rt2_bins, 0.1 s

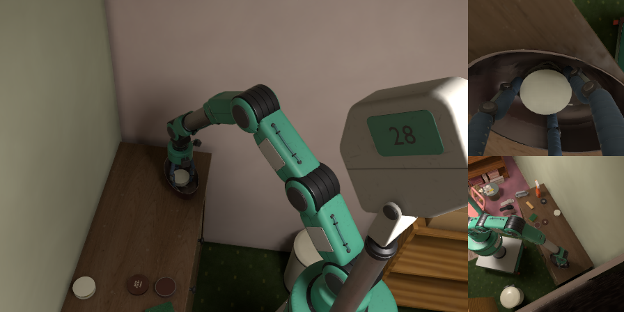R 844 -81 829, -1 0 -100, -80 -60 1, 75. Camera -114 807 2440, 41 -53 -74, -73 -68 8

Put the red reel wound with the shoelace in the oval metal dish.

0 128 128 127 128 128 128 96
